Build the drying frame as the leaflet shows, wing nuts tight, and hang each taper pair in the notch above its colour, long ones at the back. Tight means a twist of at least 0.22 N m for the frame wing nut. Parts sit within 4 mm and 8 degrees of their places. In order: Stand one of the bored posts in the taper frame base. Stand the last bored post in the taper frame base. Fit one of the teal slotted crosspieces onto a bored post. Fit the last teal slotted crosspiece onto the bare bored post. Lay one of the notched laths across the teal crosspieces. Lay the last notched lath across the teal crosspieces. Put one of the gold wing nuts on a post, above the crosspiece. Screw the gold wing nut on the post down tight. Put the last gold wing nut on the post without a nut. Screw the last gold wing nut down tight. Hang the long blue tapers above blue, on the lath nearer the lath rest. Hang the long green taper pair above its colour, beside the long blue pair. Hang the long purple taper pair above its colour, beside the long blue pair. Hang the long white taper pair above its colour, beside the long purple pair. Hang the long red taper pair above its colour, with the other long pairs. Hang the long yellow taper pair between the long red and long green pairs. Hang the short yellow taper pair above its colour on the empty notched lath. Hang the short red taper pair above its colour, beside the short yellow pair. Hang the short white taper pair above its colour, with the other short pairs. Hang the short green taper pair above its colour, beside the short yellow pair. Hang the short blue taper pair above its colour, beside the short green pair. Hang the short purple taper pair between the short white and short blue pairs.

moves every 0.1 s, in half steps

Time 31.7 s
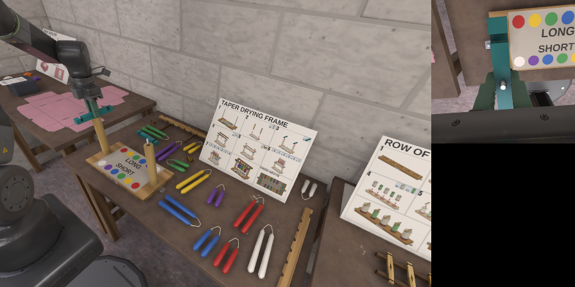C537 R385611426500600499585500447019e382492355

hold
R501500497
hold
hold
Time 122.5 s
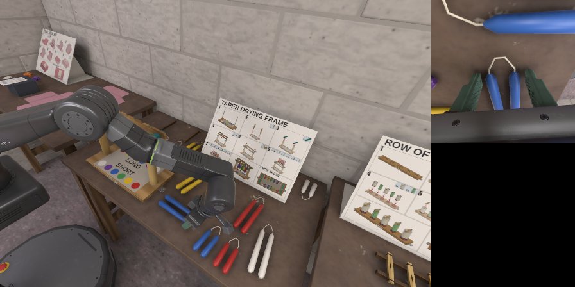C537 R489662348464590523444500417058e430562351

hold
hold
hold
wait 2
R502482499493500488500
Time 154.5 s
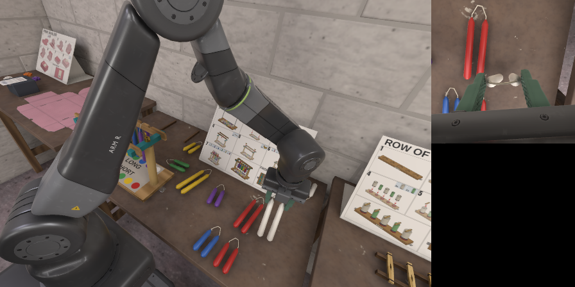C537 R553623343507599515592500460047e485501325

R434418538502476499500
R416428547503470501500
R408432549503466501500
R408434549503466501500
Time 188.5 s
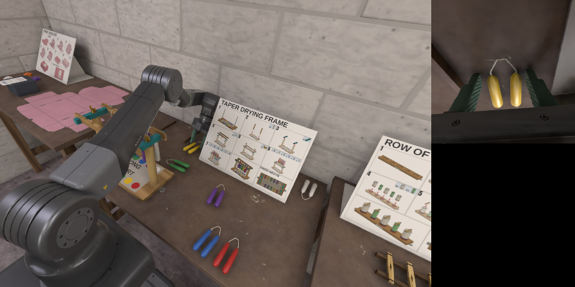C537 R485662453473590467578500437059e461562402

hold
hold
hold
hold
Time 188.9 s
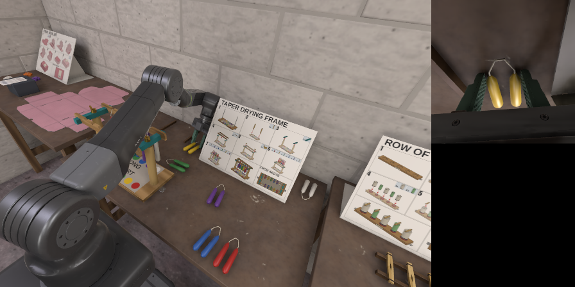C537 R485662453473590467577500436047e461562402

hold
hold
hold
R499478498503498496496
R499454498506498494509
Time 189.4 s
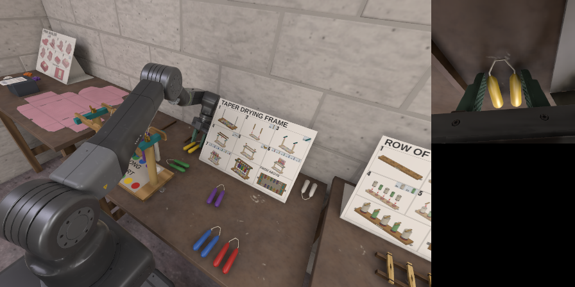C537 R485661453474591467578500437047e461561401

R502424499508500493500
R502408499510500493500
R493396492510500493500
R483392482510500493500
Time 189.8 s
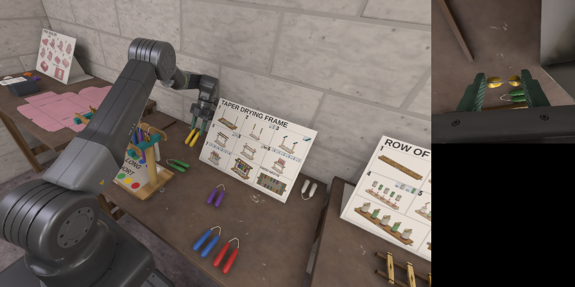C537 R484639452480595475578500437047e457543395

R471394468510500493500
R461398457510500493500
R454402452510502493500
R452406449510504493500
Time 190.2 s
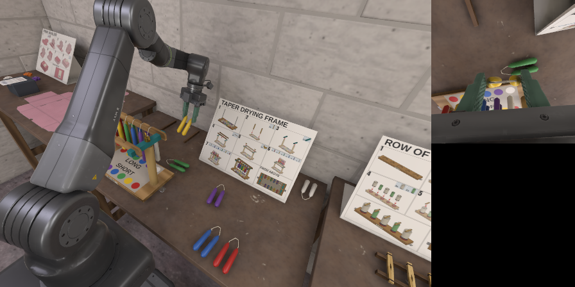C537 R475617443486597483577500436047e449519381

R452406449509510491500
R452404449507516492500
R452402449507520492500
R453404450509522491500
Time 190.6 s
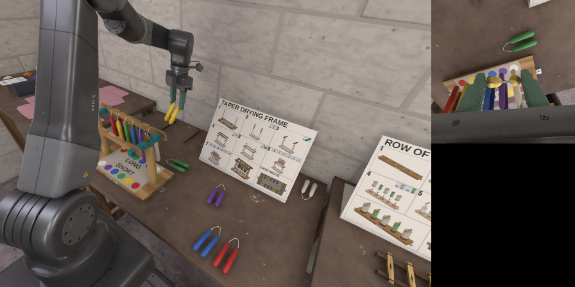C537 R465595432491599491568499427047e440500361

R453410450509528491500
R452420449509536491500
R448440442507546487500
R444458437507556483500
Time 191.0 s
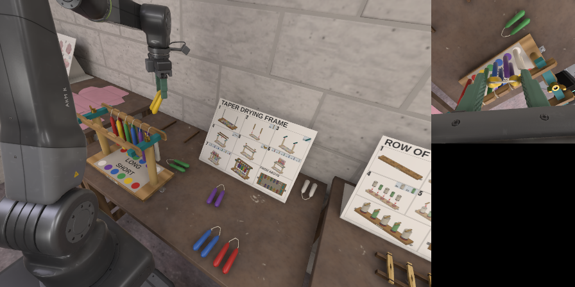C537 R453580420499600499542499409047e432489340

R439472433507558480500
R439482428506558477500
R443488428504558473500
R445492432502558474500
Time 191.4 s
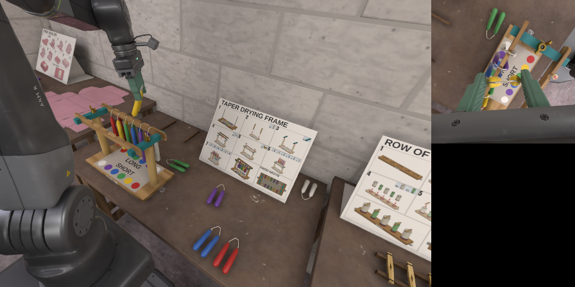C537 R440576405519598499499500400047e426484321

R448502433498558476500
R449512434494556476500
R450522436492552477500
R452526440492546481500
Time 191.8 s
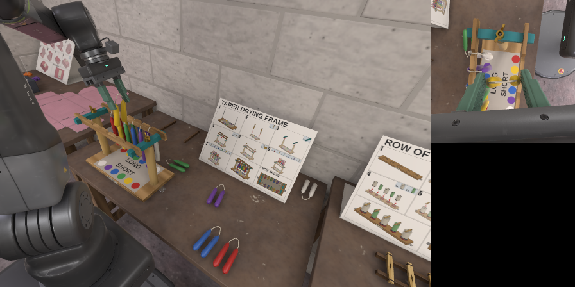C537 R430579392532594487463500407047e423484318

R464522454493534488500
R477514469493522492500
R489508483496512497500
hold
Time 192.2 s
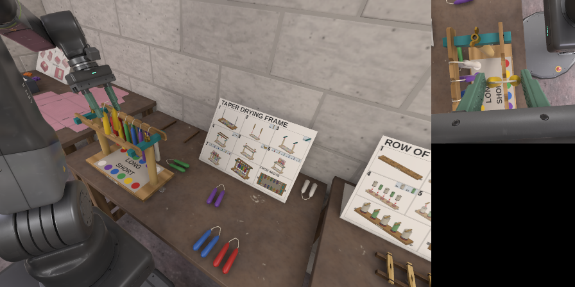C537 R424583385536591477446500416047e421484320

R502500499500500500500
hold
R500500500499500498507
R502508499498500492500
R502518499498500488500
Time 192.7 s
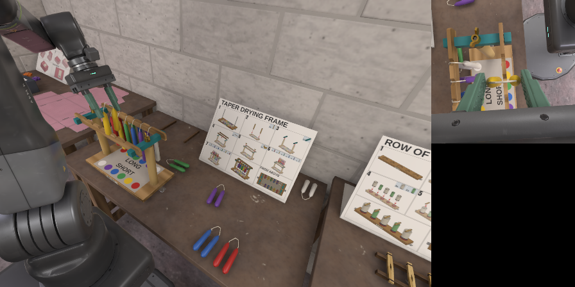C537 R424583385538589477446501416047e420485321

R502542499497500490500
R502564499
R502584499
R502594499
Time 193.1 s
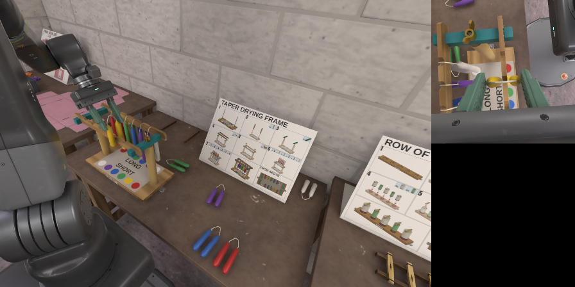C537 R424594385542587475446502416046e415487331

R502586499
R502568499
R501546497
R501528497501500502510
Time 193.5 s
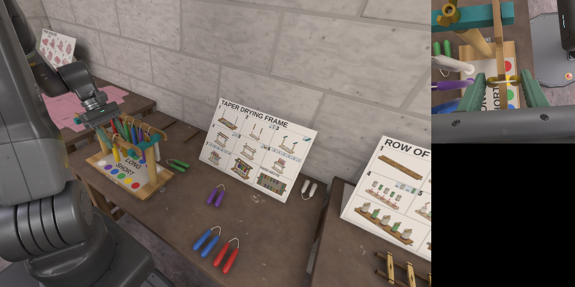C537 R424613385542587475446502416046e410491341

R502514499
hold
hold
hold
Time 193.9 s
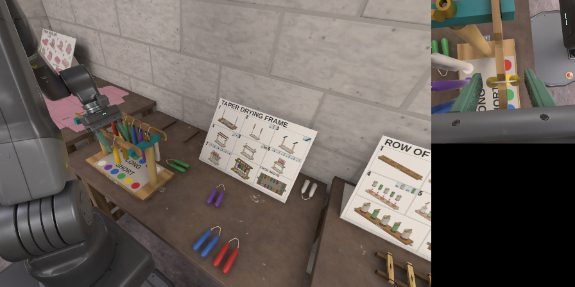C537 R424615385542587475446502416056e409492342

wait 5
R502500499
hold
hold
hold
R502478499
R504454498
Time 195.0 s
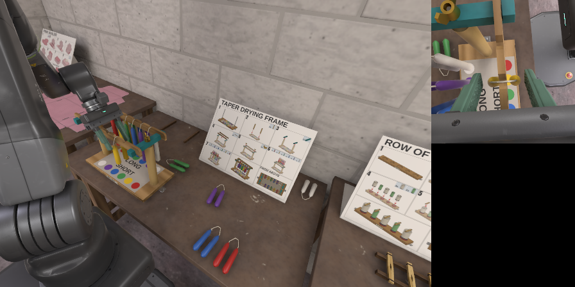C537 R424613385542587475446502416056e410491341

R508436493501496502500
R516430491502492504500
R538440482505482509500
R560454472506472515500
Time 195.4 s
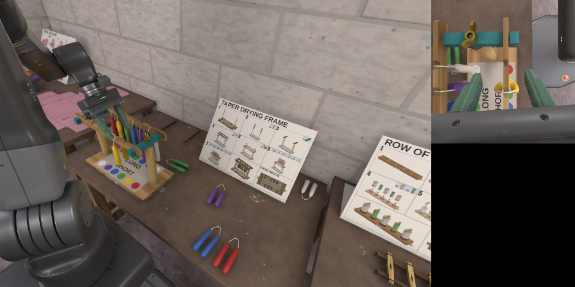C537 R430598382539590482456501410056e418486327

R579466462509464520500
R590478456508460523500
R591488453506458524500
R585498456505460522500
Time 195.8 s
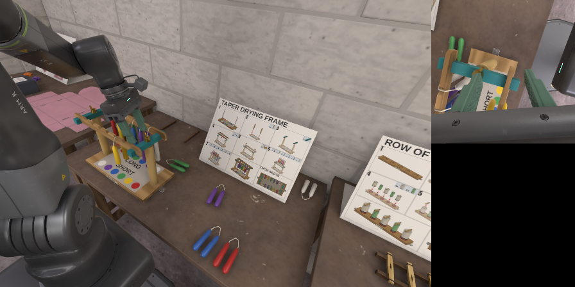C537 R447594374527596496480501402056e428483303

R580512459501464520500
R575524462501468518500
R573536463498470517500
R572544461495470516500
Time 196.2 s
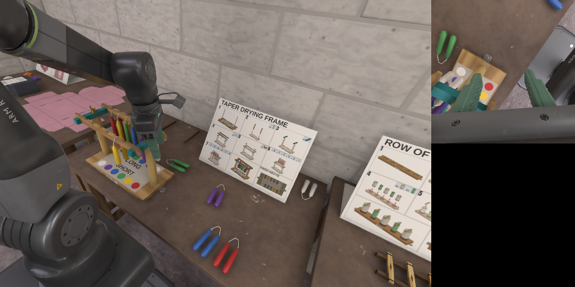C537 R466600364511599502509501400056e428483298

R572550461495470516500
R574552460493470517500
R578556456491468516500
R582560454489464517500
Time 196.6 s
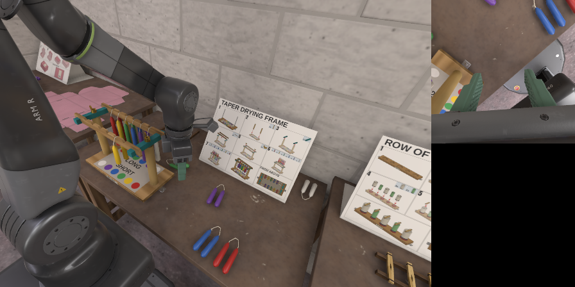C537 R482612354497600498533499406056e435483313

R584564450487464518500
R586564449484464517500
R586564449484462517500
R586564449484462517500
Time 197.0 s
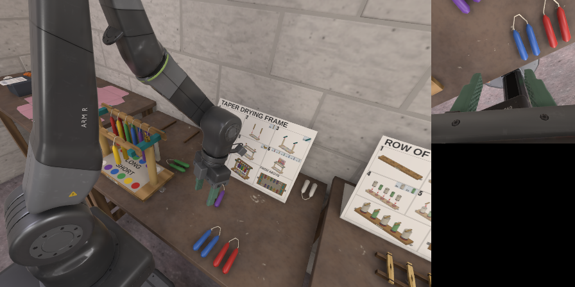C537 R501625343485598485559497419056e458490330

R586564449484464517500
R584564450484464517500
R581562452486464517500
R573562454487468514500
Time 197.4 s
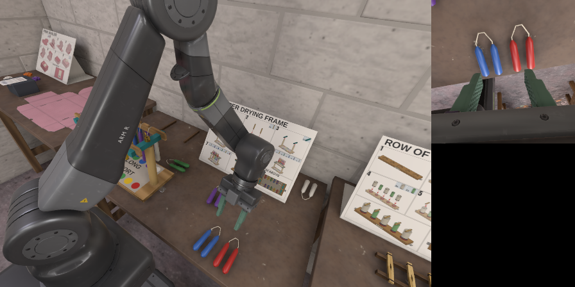C537 R520639332478593471579499438056e483504338

R550568462490476510500
R524570473494486506500
R507560483496494502500
R496544488
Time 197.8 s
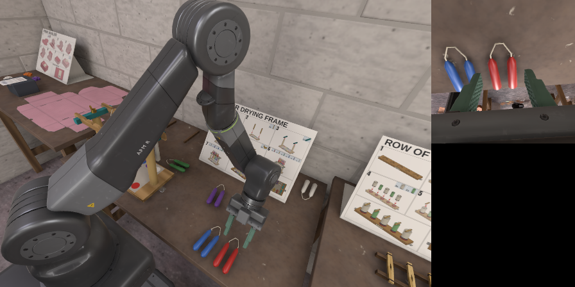C537 R525653327476591465584501446056e497516342

R494522494
R497506499
hold
hold
hold
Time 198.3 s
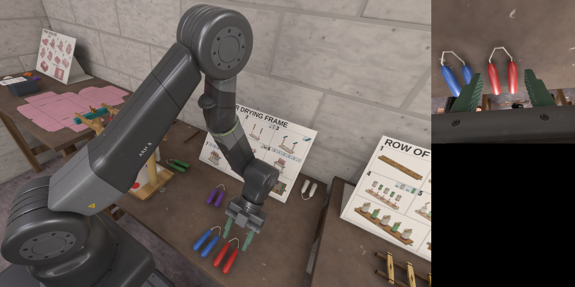C537 R525654326477591465584500446056e498518342

hold
R496498500
R494498501
hold
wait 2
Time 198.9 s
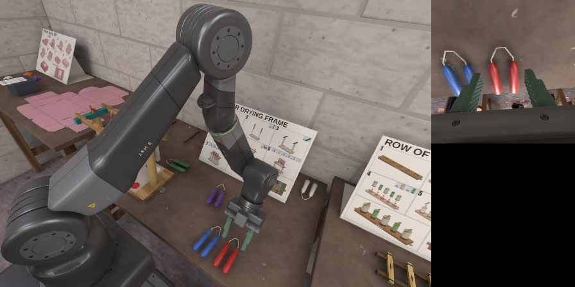C537 R524654326477591465584500446056e498518343

R495518496
R492534493
R492534493
R494524494
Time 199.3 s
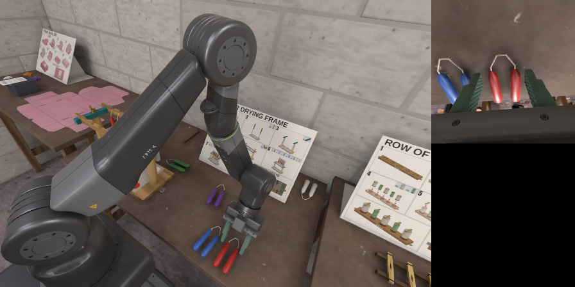C537 R523660326477591464584500446056e501522344

R495512496
hold
hold
R497500499500498500488
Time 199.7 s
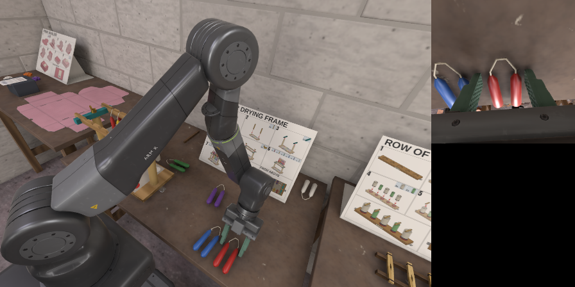C537 R523662325477591465584500446056e502523344

hold
hold
hold
hold
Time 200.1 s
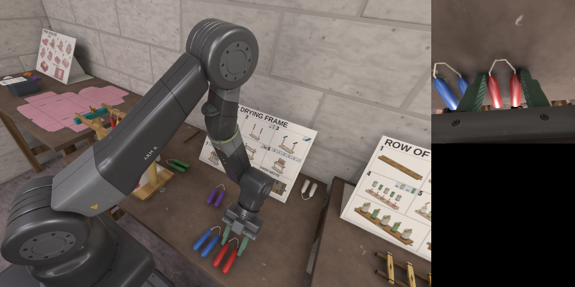C537 R523662325477591464585500447047e502523344

hold
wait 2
R498478501504500498496
R498454501505500497509
R498426501508502493500
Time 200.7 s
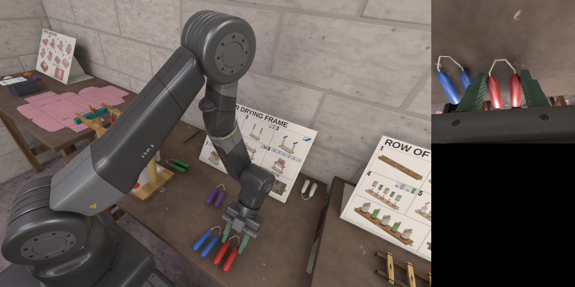C537 R523657325478592466585500447046e499519342

R496410505510502493500
R482406512511508492500
R462410523510518490500
R444416535511526487500
